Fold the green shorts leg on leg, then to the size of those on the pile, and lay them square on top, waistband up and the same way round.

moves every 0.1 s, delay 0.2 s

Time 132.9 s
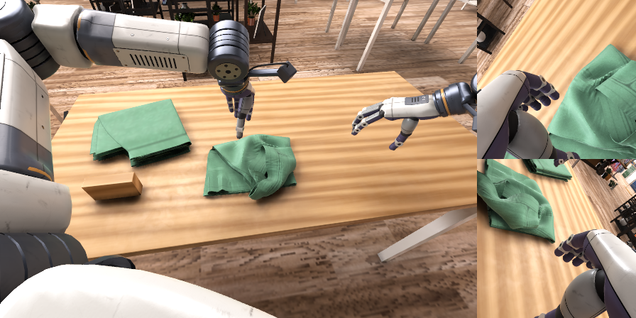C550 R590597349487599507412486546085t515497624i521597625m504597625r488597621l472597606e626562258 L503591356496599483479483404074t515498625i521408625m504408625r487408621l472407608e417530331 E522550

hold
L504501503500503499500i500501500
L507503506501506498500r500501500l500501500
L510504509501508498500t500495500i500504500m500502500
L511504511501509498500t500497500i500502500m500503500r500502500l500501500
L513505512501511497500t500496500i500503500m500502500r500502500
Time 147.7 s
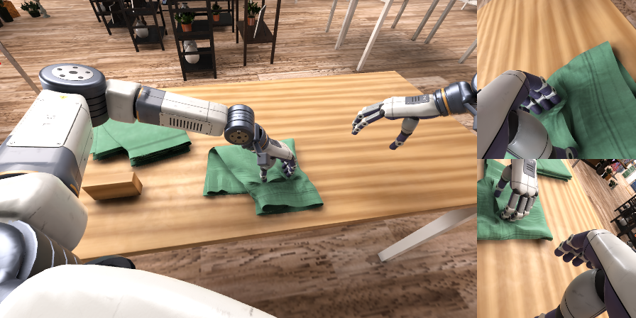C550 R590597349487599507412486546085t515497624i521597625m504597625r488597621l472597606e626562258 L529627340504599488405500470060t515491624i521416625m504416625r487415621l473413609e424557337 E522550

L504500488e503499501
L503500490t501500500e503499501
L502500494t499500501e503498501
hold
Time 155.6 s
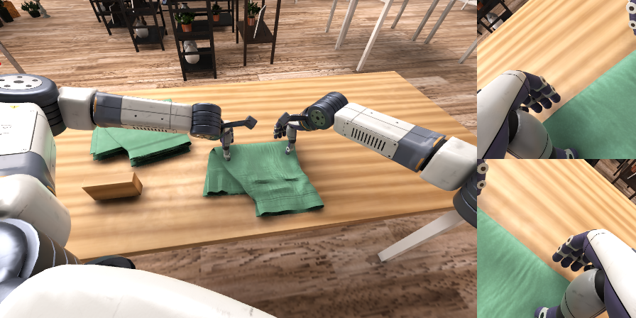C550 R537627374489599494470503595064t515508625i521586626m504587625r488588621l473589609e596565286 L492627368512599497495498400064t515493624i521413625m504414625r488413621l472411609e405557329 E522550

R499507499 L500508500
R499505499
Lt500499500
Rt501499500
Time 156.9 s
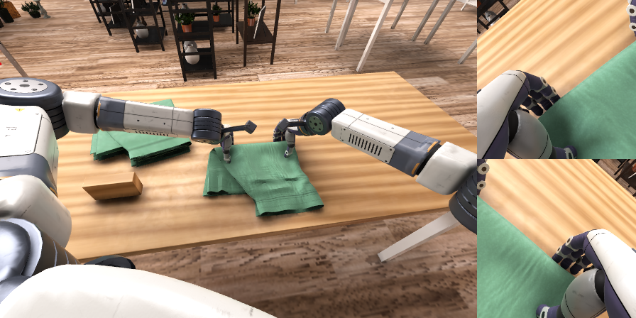C550 R537630373489599494470503595058t514511624i521585626m504584625r488581621l473583609e596566287 L492630367513599496495497400056t515489624i521418625m504417625r488419621l472417609e406559329 E522550

R501504498i500495500m500495500 L499505498t501485499i500508499m500504499r499504500l500504500
R501504498i500499500m500499500r500496500l500496500 L499505497t501485499i500508499m500505499r500503500l500503500
R501504498t501508500i500496500m500498500r500496500 L499505498t501486498i500507499m500505499r500503500l500503500
R500504498t502513499i500493499m500497499l500497500 L500505499t501487498i500506500m500505500r500504500l500504500
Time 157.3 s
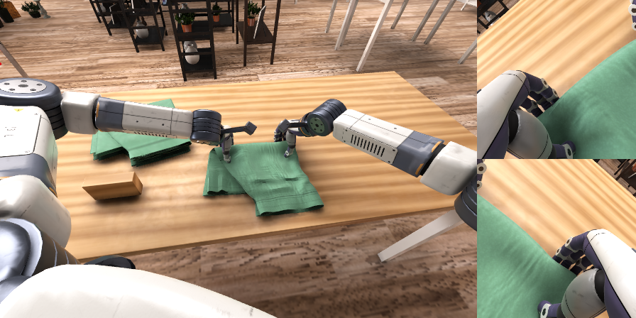C550 R537630372489599494470503595049t514515624i521580626m504579625r488578621l473580609e597566286 L492630366513599496495497400045t515483624i521424625m504421625r487424621l472422609e405559329 E522550

R500504498t502514498i500492499m500496499r500497500l500498500 L500505499m500504500r500504500l500504500
R501504498t502513498i500493499m500495499r500496500l500497500 L499505498t500490499i500505500m500504500r500504500l500504500
R501504498t501510498i500494499m500495500r500496500l500496500 L499505498t500491499i500506499m500504500r500504500l500504500
R501504498t500508499i500494500m500495500r500496500l500495500 L499505498t500491499m500504500r500504500e502498501
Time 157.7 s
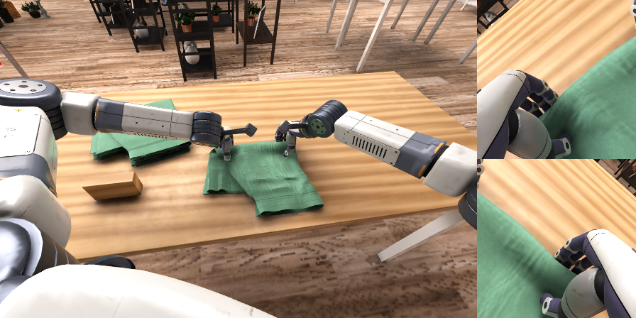C550 R537630371489599494470503595034t515526623i521574625m504576624r487574621l473576609e598566286 L492630365513599497495497400032t516475623i521428625m504426625r487428621l472426609e405559329 E522550

R502504498t500507499r500496500 L499505498t500491499i499506499m500504500r500504500l501503500
R502503498t501507499i500494499m500496500r500496500l500496500 L499505498t500491498i499506499m500504499r500504500l501503500
Rt501507499i500493499m500496500r500496500l500497500 L499505498t500491498i500507499m500504499r500504500l500503500
Rt500507499r500496500l500497500 Lm500504499l500503500
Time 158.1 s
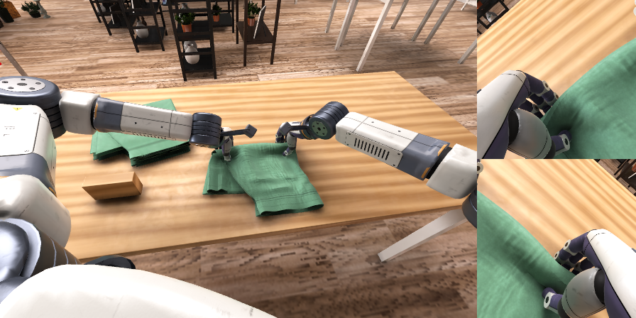C550 R538630369489599494470502595023t516532622i521570625m504571625r487569621l473571609e600566285 L492630364513599497495498400024t516470623i521431625m504430625r487432622l473431609e405558329 E522550

Ri499494499m500496499r500496500l500497500 Li500506499r500503500
Rt500504499r500496500l500497500 Lt500492498i499506499m500503500
Rt500501500i500496499m500498500r500496500l500497500 Lm500503500r500502500l500501500
R501504500t499499501i500497500 Lt500494499r500502500
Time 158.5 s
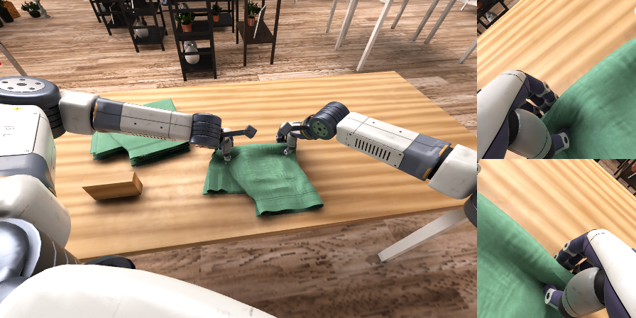C550 R538630369489599494470502595017t516535622i521567625m504568625r487566622l473567609e600566284 L492630364513599497495498400021t516469623i521433625m504432624r487434622l473434609e405558329 E522550

Rt499497501i500498500 Lt500496499i500504499l500501500
Rt499497501l500499500 Lt499498500i500503500r500502499l500501500
Rr500498500l500499500 Lt499499500m500501500
Ri500498500 Lt499499500i500502500r500502500l500501500
Rt499497501 Lt499500501
Lt499501501
Rt499497501l500499500 Li500501500r500502499l500501500
Rt499497501 L499506499t499498500i500503500m500502500
R501504498t499496501r500501500l500501500 L499506498t500494499i500506499m500503500
R502504497t499498501m500501501r500499500l500501500 L499506497t500489497i500508498m500505499r500502500l500501500
R502504497t500504499i500495499m500499500 L499506496t500486496i500510497m500506498r500503500
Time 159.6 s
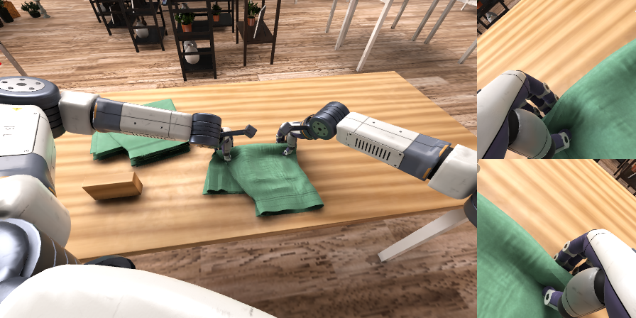C550 R538630369489599494470502595019t516533623i521567626m504566625r487563622l473563609e600566284 L492630364513599497495498400021t516469624i521433626m504432625r487437622l472436609e405558329 E522550

R502504497t500511497i500491498m500497499l500499500 L499506496l500502500
R502504497t501513495i499490497m500495498r500498499 L499505496
R503504497t501512496i499490497 Lt500489497i499509498m500504499
Rl500499500
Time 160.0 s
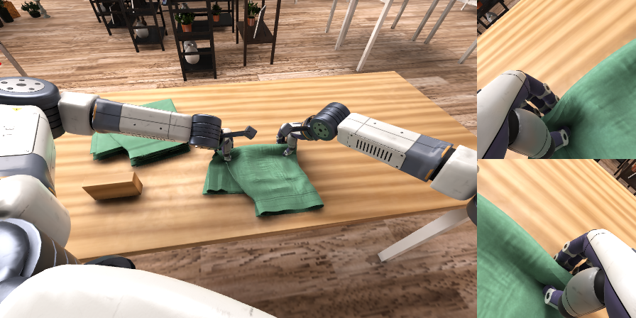C550 R538630368489599494470502595014t516536623i521566625m504566625r487563622l473564609e601566284 L492630363513599498495498400014t516465623i521436625m504435625r487439622l472438609e405558329 E522550

Lr501502500
Lt500489496i500510497m501505499r501503500l500501500
hold
hold
hold
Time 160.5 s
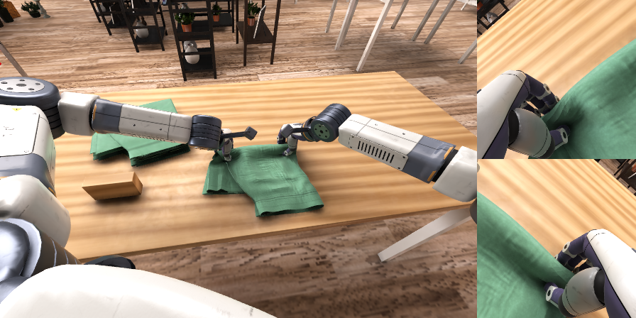C550 R538630367489599494470502595010t516539622i521564625m504564624r487562622l473563609e601566283 L492630362513599498495498400013t516464623i521436625m504436625r488440622l472439609e405558328 E522550

Lr500502499
R502503501
hold
hold
Rr500498500
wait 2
R502501500 L499503498
R502498500 L499500498
R502495500 L499497498
R502492499 L499495498
R502490499 L499492498m500504499
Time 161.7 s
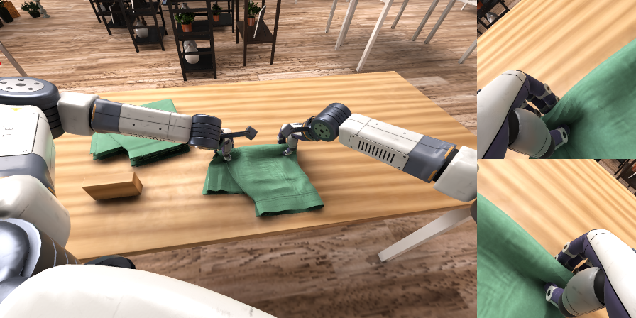C550 R538630367489599494470503595010t516539622i521564625m504564624r487561622l473563609e601565283 L492629362513599498495498400011t516463622i521437625m504437625r488440622l472440609e405558328 E522550

R501489499 L498490498i499508498l500501500
R500488499 L499488499t501490497r500502500
R501487499 L499488499
R501486500e502489500 L500487499i500508498m500503499
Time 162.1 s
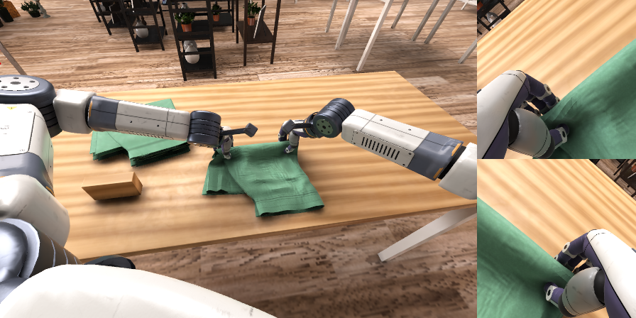C550 R539626367489599494470503595010t516539622i521563625m504564624r487561622l473563609e602564283 L492626361513599497495498400008t516462622i521439624m504439625r488441622l472440609e404557328 E522550

R501487499 L500487499t501490497m500504499r500502499l500501500
R501487499 L500487499
R501487499 L500487499t501489496r500502500
R501487500 L500487499t501488496i499508497m500504498r500502500l500501500
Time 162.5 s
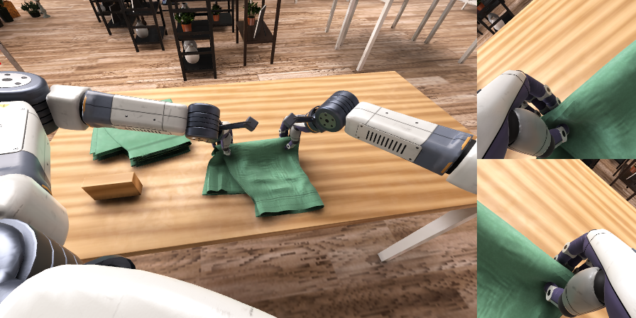C550 R538621366489599494470503595010t516539622i521563625m504564624r487561622l473563609e603560283 L492621361513599497495498400008t516462623i521440625m504439625r487442622l472441609e403555327 E522550

R501488499 L500488499
R501489499 L499490499
R500490499 L499491499
R500492500 L499492500
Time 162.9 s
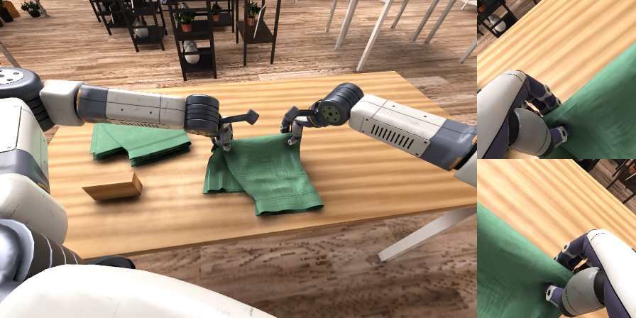C550 R539615366489599494470503595010t516539622i521563625m504564624r487561622l473563609e604557282 L492616360513599497495498400007t516462623i521440625m504440625r487443622l472442609e403553327 E522550

R500494500 L500493500
R501496500
hold
hold
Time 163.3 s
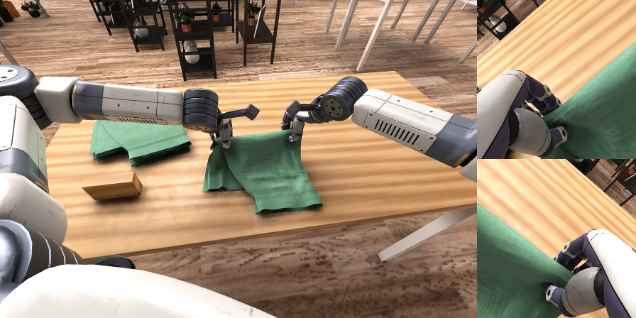C550 R539613366489599494470503595010t516539622i521563624m504564624r487561622l473563609e604556282 L492613360513599497495498400007t516462623i521440625m504440625r487443622l472442609e402552327 E522550

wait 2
R500500500
R500497499 L499497499
R500494498 L500494498
R501491497e502498499 L500490497e500493500
R501489497e503493498 L500489496
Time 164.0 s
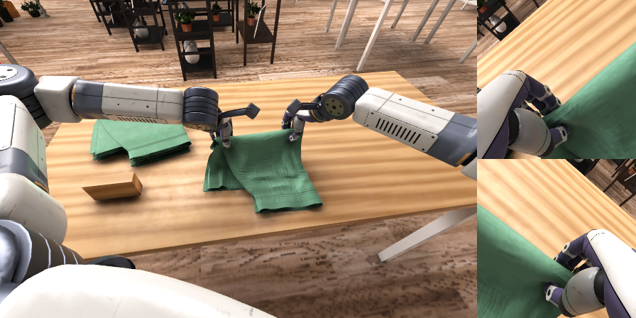C550 R539611365489599494470503595010t516539622i521563624m504564624r487561622l473563609e605556282 L492612360513599497495498400007t516462623i521440625m504440625r487443622l472442609e402552327 E522550

R501488497e504490497 L500488496
R501486496 L500487496
R501485496 L500485496
R501484496 L500484496
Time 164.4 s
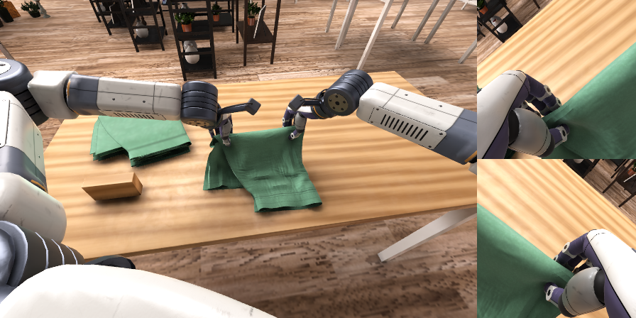C550 R539608364489599494470502595010t516539622i521563624m504564624r487561622l473563609e606553281 L492608359513599497495498400007t516462623i521440625m504440625r487443622l472442609e402550327 E522550

R501483496 L500484496
R501482496 L500482497
R501481497 L500481497
R501480498 L500481497
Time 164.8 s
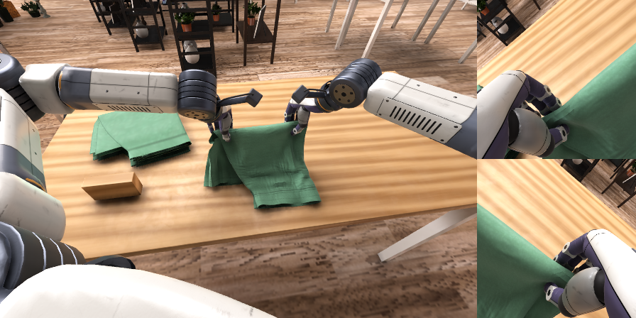C550 R539602363489599494470503595010t516539622i521563624m504564624r487561622l473563609e607550280 L492602357513599497496498400007t516462623i521440625m504440625r487443622l472442609e402548326 E522550

R501480498 L500481497
R501479498 L500480498e500489499
R501479499 L500479499
R500479500 L500479500
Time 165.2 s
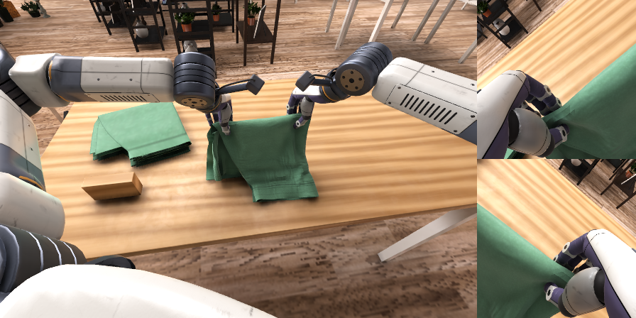C550 R539594362489599494470503595010t516539622i521563624m504564624r487561622l473563609e608547280 L493594356513599497495498400007t516462623i521440625m504440625r487443622l472442609e402545326 E522550

R500479501e498487500 L500479500
R500479501 L499479501
R501479501 L499479501
R500479501 L499480501
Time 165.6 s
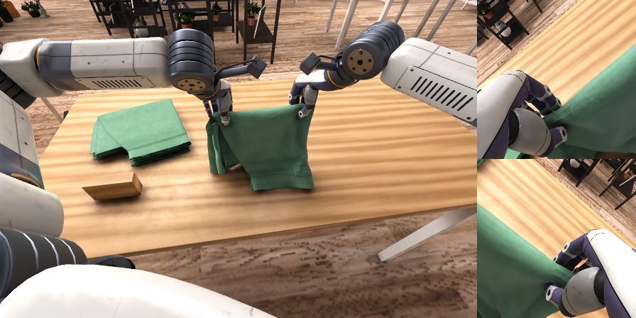C550 R539586361489599494470503595010t516539622i521563624m504564624r487561622l473563609e607543279 L493586356513599497496498400007t516462623i521440625m504440625r487443622l472442609e402541326 E522550

R500480501 L500480501
R500480502 L500480502
R500480502 L499481502
R500481502 L499482503
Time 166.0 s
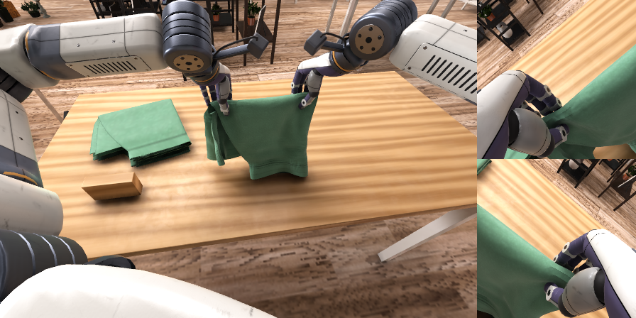C550 R539577362489599494470503595010t516539622i521563624m504564624r487561622l473563609e606538280 L493577356513599497495498400007t516462623i521440625m504440625r487443622l472442609e402538326 E522550

R500482503 L499483503
R500482503 L499483503
R500484503 L499484502e503491499
R500485503e496490500 L499485502e502491499
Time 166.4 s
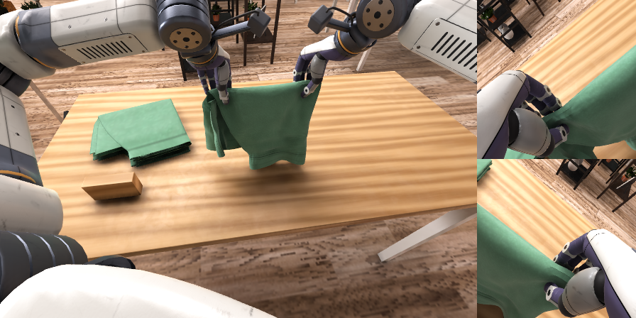C550 R539570363489599494470503595010t516539622i521563624m504564624r487561622l473563609e605536280 L493570357513599497495498400007t516462623i521440625m504440625r487443622l472442609e403536325 E522550

R500487503 L499487503
R500488503 L499488503
R500490503 L499490503
R500491502 L499491502
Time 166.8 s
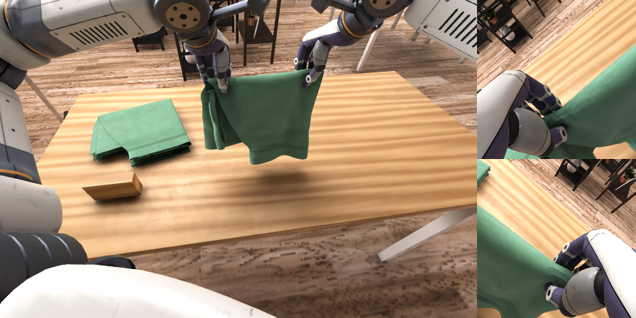C550 R539564364489599494470503595010t516539622i521563624m504564624r487561622l473563609e603532281 L492564358512599497495498400007t516462623i521440625m504440625r487443622l472442609e403533325 E522550

R500494501
hold
L500500500
R501500500
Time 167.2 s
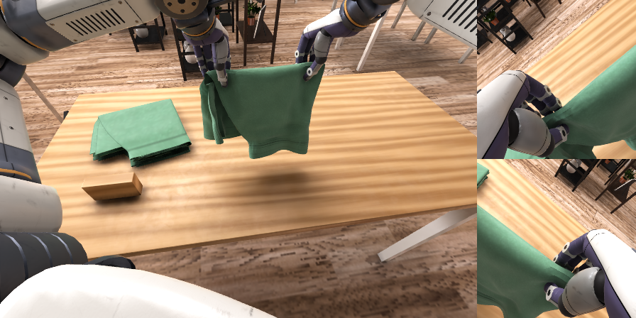C550 R539561365489599494470503595010t516539622i521563624m504564624r487561622l473563609e601531281 L492561359513599497495498400007t516462623i521440625m504440625r487443622l472442609e404532325 E522550

hold
hold
L499500500
hold
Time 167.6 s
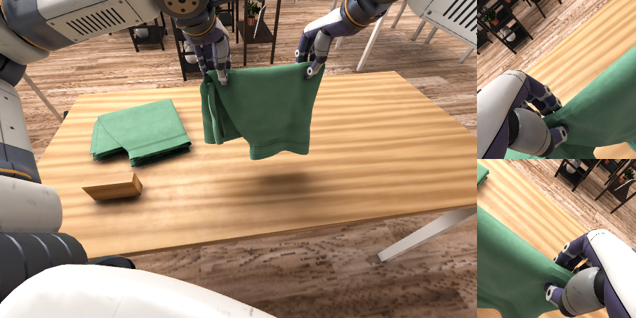C550 R539561365489599494470503595010t516539622i521563624m504564624r487561622l473563609e601531281 L492561359513599497495498400007t516462623i521440625m504440625r487443622l472442609e404532325 E522550

hold
hold
hold
hold
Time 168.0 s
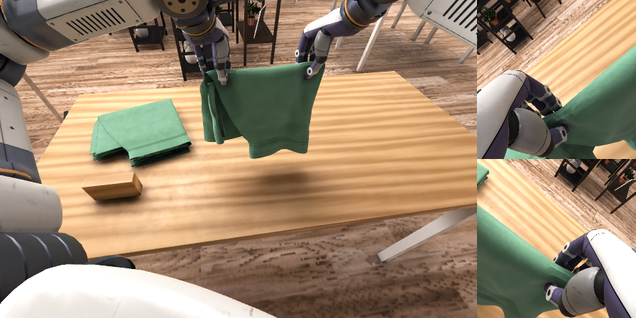C550 R539561365489599494470503595010t516539622i521563624m504564624r487561622l473563609e601531281 L492561359513599497495498400007t516462623i521440625m504440625r487443622l472442609e404532325 E522550

hold
hold
hold
hold
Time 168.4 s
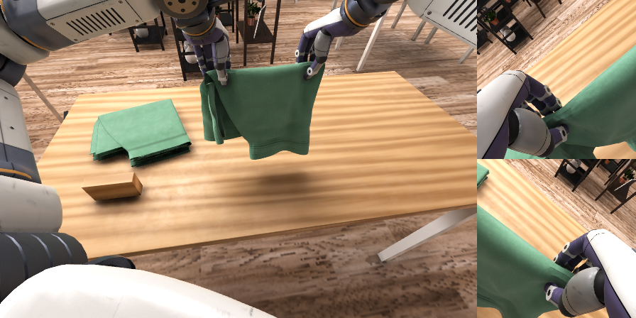C550 R539561365489599494470503595010t516539622i521563624m504564624r487561622l473563609e601531281 L492561359513599497495498400007t516462623i521440625m504440625r487443622l472442609e404532325 E522550

hold
hold
hold
hold
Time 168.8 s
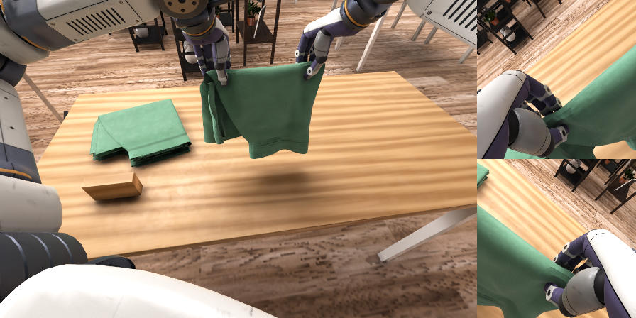C550 R539561365489599494470503595010t516539622i521563624m504564624r487561622l473563609e601531281 L492561359513599497495498400007t516462623i521440625m504440625r487443622l472442609e404532325 E522550

hold
hold
hold
hold
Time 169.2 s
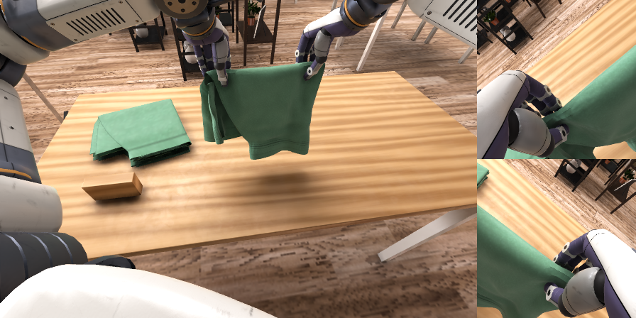C550 R539561365489599494470503595010t516539622i521563624m504564624r487561622l473563609e601531281 L492561359513599497495498400007t516462623i521440625m504440625r487443622l472442609e404532325 E522550

hold
hold
hold
hold
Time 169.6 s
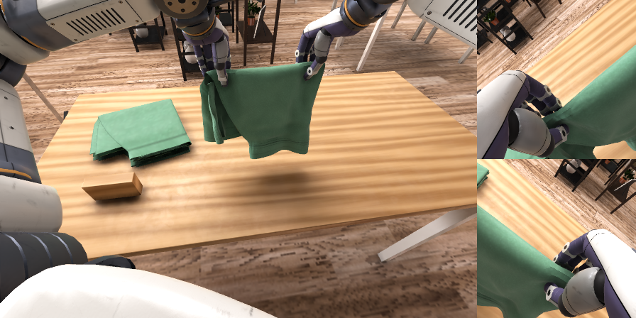C550 R539561365489599494470503595010t516539622i521563624m504564624r487561622l473563609e601531281 L492561359513599497495498400007t516462623i521440625m504440625r487443622l472442609e404532325 E522550

hold
hold
hold
hold
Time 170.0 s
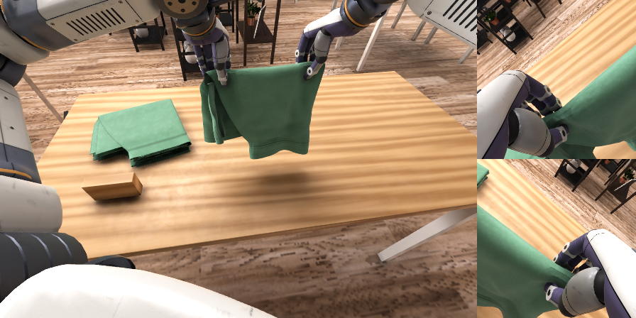C550 R539561365489599494470503595010t516539622i521563624m504564624r487561622l473563609e601531281 L492561359513599497495498400007t516462623i521440625m504440625r487443622l472442609e404532325 E522550

hold
hold
hold
hold
hold
